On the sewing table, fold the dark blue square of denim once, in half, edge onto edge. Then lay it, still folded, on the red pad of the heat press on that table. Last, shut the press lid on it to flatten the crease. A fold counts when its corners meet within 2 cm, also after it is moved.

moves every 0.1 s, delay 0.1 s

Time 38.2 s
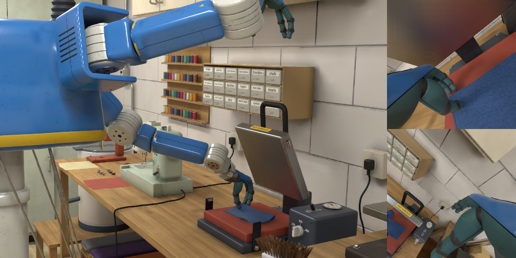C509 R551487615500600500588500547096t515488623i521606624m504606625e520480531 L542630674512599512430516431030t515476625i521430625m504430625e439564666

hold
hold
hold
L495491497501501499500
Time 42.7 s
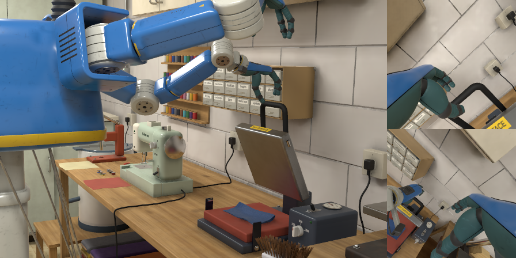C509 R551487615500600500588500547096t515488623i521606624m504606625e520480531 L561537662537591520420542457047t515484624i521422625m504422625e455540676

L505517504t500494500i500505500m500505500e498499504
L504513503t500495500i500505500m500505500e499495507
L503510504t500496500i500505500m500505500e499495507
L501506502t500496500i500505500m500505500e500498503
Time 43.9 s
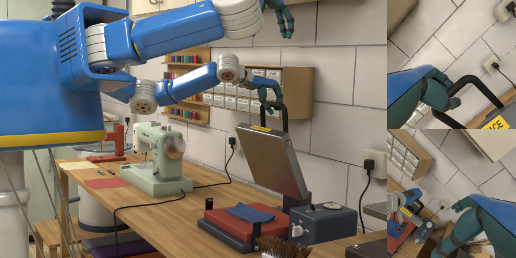C509 R551487615500600500588500547096t515488623i521606624m504606625e520480531 L564546664537591520420542457009t515466625i521441626m504442625e454539678

Lt500495500i500506500m500505500
Lt500495500i500506500m500505500
Lt500495500i500505500m500505500
Lt500493498i499506498m500502499
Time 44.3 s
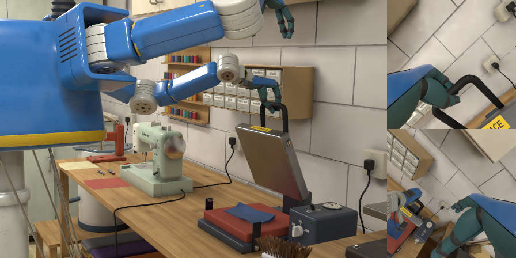C509 R551487615500600500588500547096t515488623i521606624m504606625e520480531 L564546664537591520420542457001t515462625i521445627m504447626e454539678

L494500498t502478490i498517492m501506496
L488503495t505464480i497526485m501510493
L482505492t505464478i498529483m501510493
L479505490t505467480m500509495
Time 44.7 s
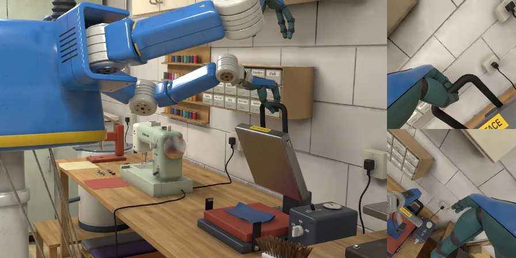C509 R551488615499600500588501547096t515488623i521606624m504606625e520480531 L562547663537591520420542457000t516455623i521447625m505452623e452542679

L477506489i497527485
L476507488
L472511486i497528485
L466516483
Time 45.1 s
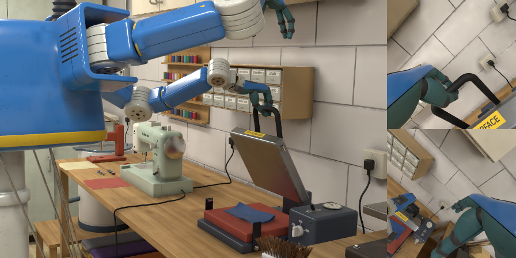C509 R551488615499600500588500547096t515488623i521606624m504606625e520480531 L555551659537591520420542457000t516455622i522447625m503454621e448548679

L461521480e480521502
L459525479
L461528480
L462530481
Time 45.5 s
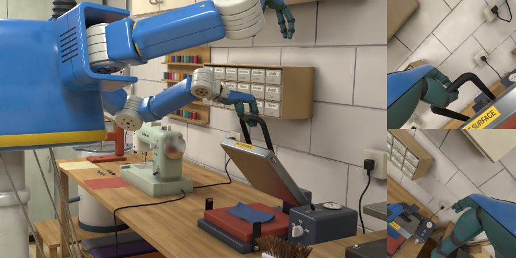C509 R551487615500600500588500547096t515488623i521606624m504606625e520480531 L541561651538590520421543457000t516454622i522447625m503455621e439557679

L464532482t504470483i497529484
L466534483e477519498
L468536484m502505497e477517498
L470538486m502505497e476517497
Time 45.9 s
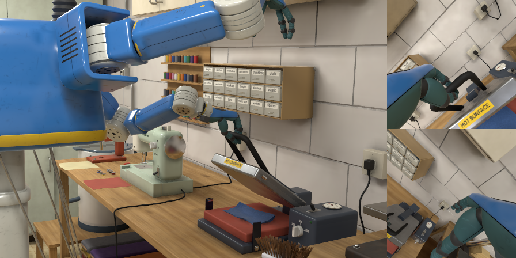C509 R551488615499600500588500547096t515488623i521606624m504606625e520480531 L529575645538590520421543457000t515454622i521447625m503456621e429566678

L472539487i497530483e476516495
L474541487i497529483e477515495
L477541489t502471483e479513494
L481539491e482511494
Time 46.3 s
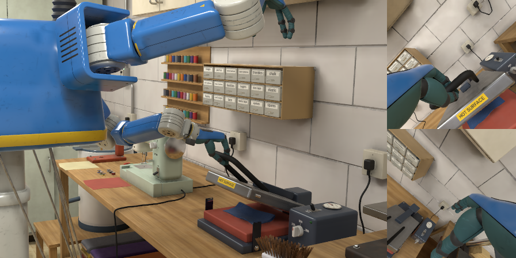C509 R551488615500600500588500547096t515488623i521606624m504606625e520480531 L520591640537591520421542457000t517454622i522447625m507455621e420572676

L485533493e486508495
L488526495e490506496
L491521496e493504497
L493518497
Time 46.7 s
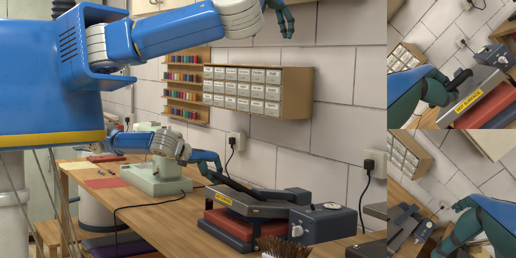C509 R551487615500600500588500547096t515488623i521606624m504606625e520480531 L515604638537591520420542457000t517454622i522447625m506456621e415574674

L494518498t502471483
L495518498
L495518498
L496518498i497529483
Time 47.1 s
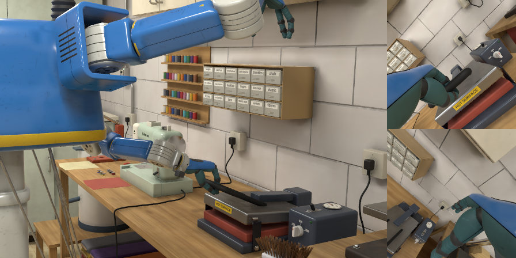C509 R551487615500600500588500547096t515488623i521606624m504606625e520480531 L514613637537591520420542457000t517454622i522447625m506456621e413576673

L496518499
L498511499t504467480i497526486m499504498
L496511499
L497507499i497527485
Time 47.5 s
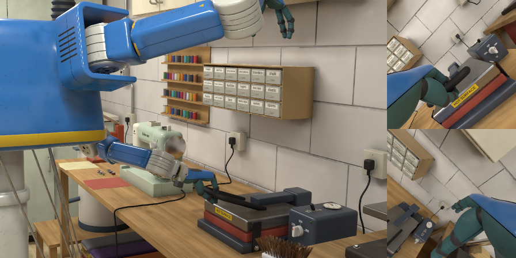C509 R551487615500600500588500547096t515488623i521606624m504606625e520480531 L513619637537591520420542457000t517453622i522447625m507456621e412577671

hold
hold
hold
L496498499t503474485i497524488m498503498e502499503
L496494499t500496497i499505496m498491502
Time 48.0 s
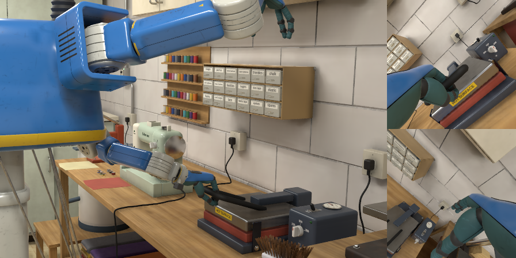C509 R551487615500600500588500547096t515488623i521606624m504606625e520480531 L513619637537591520420542457000t517452622i522446626m506455621e412577672

L497491499t498524503i501483500m499474505
L497487499t499531503i501476501m499473505
L497486500t498531503i501479501m499479503
L497487500t499518500i499487500m499486500
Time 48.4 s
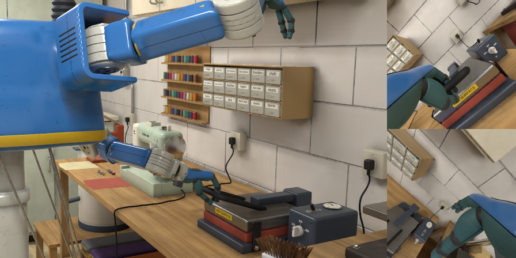C509 R551487615500600500588500547096t515488623i521606624m504606625e520480531 L513615636537591520420542457034t515477625i523426626m504430626e412576672

L497487499
L495487498
L494486497t501500501i499500500
L494486497t501500501
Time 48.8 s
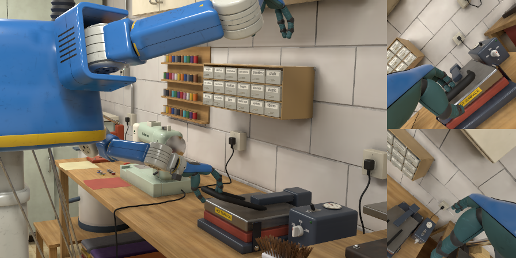C509 R551487615500600500588500547096t515488623i521606624m504606625e520480531 L512611636537591520420542457048t514485624i521422626m504422625e412576673

L494485498e502498503
L494485498499500501500e503497503
L496482498498500503500e505497502
L497477499497500505500e508497501
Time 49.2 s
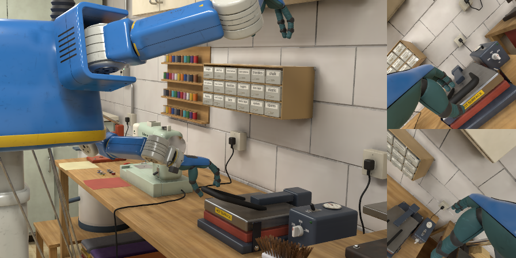C509 R551487615500600500588500547096t515488623i521606624m504606625e520480531 L510605634536591519420541457048t515485625i521422626m504422625e412576674

L498469500496500509500e514495501
L499464500494500512500e519493499
L500467500494500511500e519493498
L499475500496500508500
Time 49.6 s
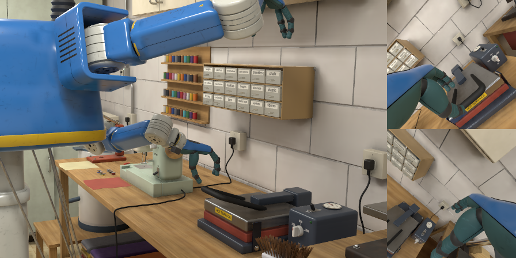C509 R551487615500600500588500547096t515488623i521606624m504606625e520480531 L509592634522597512415525454048t515485625i521422626m504422625e419573674

L499486500498500504500
L499493500
hold
hold
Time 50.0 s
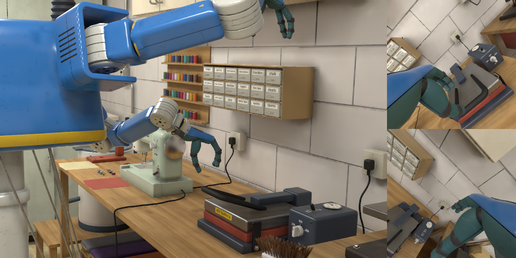C509 R551487615500600500588500547096t515488623i521606624m504606625e520480531 L509589634518598510414521454048t515485625i521422626m504422625e421573673

hold
hold
hold
L499500501
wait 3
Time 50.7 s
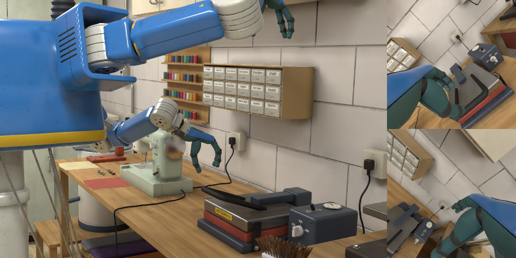C509 R551487615500600500588500547096t515488623i521606624m504606625e520480531 L509589634519598510414521454048t515485625i521422626m504422625e421573673

hold
hold
hold
hold
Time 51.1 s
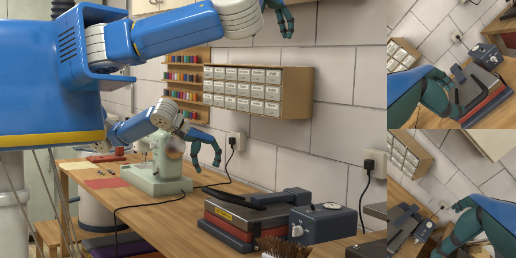C509 R551487615500600500588500547096t515488623i521606624m504606625e520480531 L509589634519598510414521454048t515485625i521422626m504422625e421573673

hold
hold
hold
hold
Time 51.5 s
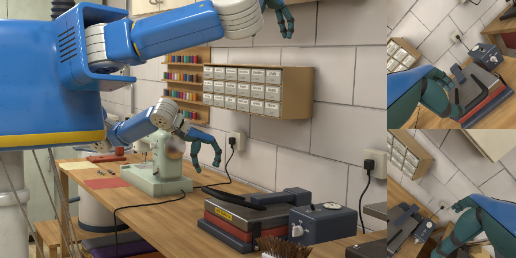C509 R551487615500600500588500547096t515488623i521606624m504606625e520480531 L509589634519598510414521454048t515485625i521422626m504422625e421573673

done
